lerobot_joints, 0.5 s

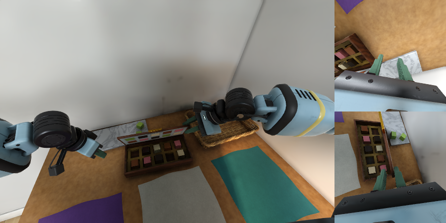R joints 112 53 -91 119 -99 49 -36, 502 -119 150, 30 55 -78, 90 10 42, 22. L joints 98 58 -79 122 71 -80 35, 465 238 83, 21 -10 -97, 48 88 1, 40. Torso joints 397. Base. Head -6 43. Camera 200 -8 527, 73 -7 -68, -10 -99 0
{"right_j1.pos": 112.3, "right_j2.pos": 53.3, "right_j3.pos": -90.5, "right_j4.pos": 119.1, "right_j5.pos": -98.9, "right_j6.pos": 48.8, "right_j7.pos": -35.9, "right_grip.pos": 20, "left_j1.pos": 98.5, "left_j2.pos": 58.1, "left_j3.pos": -79.3, "left_j4.pos": 122.1, "left_j5.pos": 70.5, "left_j6.pos": -80.0, "left_j7.pos": 35.1, "left_grip.pos": 36, "t1.pos": 397.4, "forward.pos": 0.0, "left.pos": 0.0, "turn_left.pos": 0.0, "pan.pos": -5.8, "tilt.pos": 42.9}

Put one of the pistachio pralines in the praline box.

{"right_j1.pos": 112.2, "right_j2.pos": 53.3, "right_j3.pos": -90.5, "right_j4.pos": 119.1, "right_j5.pos": -98.9, "right_j6.pos": 48.7, "right_j7.pos": -35.9, "right_grip.pos": 20, "left_j1.pos": 99.8, "left_j2.pos": 47.1, "left_j3.pos": -77.7, "left_j4.pos": 97.9, "left_j5.pos": 74.0, "left_j6.pos": -78.6, "left_j7.pos": 16.9, "left_grip.pos": 36, "t1.pos": 397.4, "forward.pos": -0.2, "left.pos": -0.1, "turn_left.pos": 0.0, "pan.pos": -5.9, "tilt.pos": 42.9}
